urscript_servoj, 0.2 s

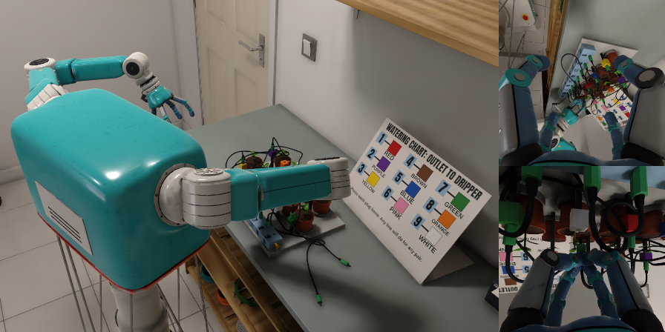R joints 73 33 -101 121 15 -98 77, 444 -122 121, 81 -10 -58, 50 65 58, 1, tips 0 -5 119, 5 0 119, 0 9 121, -10 0 121. L joints 35 77 -30 126 93 -65 -84, 395 254 237, 22 -49 -84, 74 65 -18, 99, tips 0 56 123, 56 0 123, 0 -56 123, -56 0 124. Torso joints 526. Base. Camera -406 -787 1003, 60 54 -59, 67 -74 0
servoj([1.2691, 0.5674, -1.7560, 2.1042, 0.2538, -1.7076, 1.3442]) # right
rq_move(254) # right
set_thumb([0.000, -0.005, 0.119]) # right
set_index([0.005, 0.000, 0.119]) # right
set_middle([0.000, 0.009, 0.121]) # right
set_ring([-0.010, 0.000, 0.121]) # right
servoj([0.6062, 1.3454, -0.5274, 2.2075, 1.6161, -1.1358, -1.4726]) # left
rq_move(55) # left
set_thumb([0.000, 0.056, 0.123]) # left
set_index([0.056, 0.000, 0.123]) # left
set_middle([0.000, -0.056, 0.123]) # left
set_ring([-0.056, 0.000, 0.124]) # left
set_torso([0.526])
set_base([0.000, 0.000, 0.0000])

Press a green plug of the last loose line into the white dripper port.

servoj([1.2696, 0.5681, -1.7562, 2.1050, 0.2543, -1.7073, 1.3433]) # right
rq_move(255) # right
set_thumb([0.000, 0.007, 0.110]) # right
set_index([-0.016, 0.000, 0.103]) # right
set_middle([0.000, -0.016, 0.102]) # right
set_ring([0.016, 0.000, 0.102]) # right
rq_move(54) # left
set_ring([-0.056, 0.000, 0.123]) # left
set_base([0.000, 0.000, 0.0001])
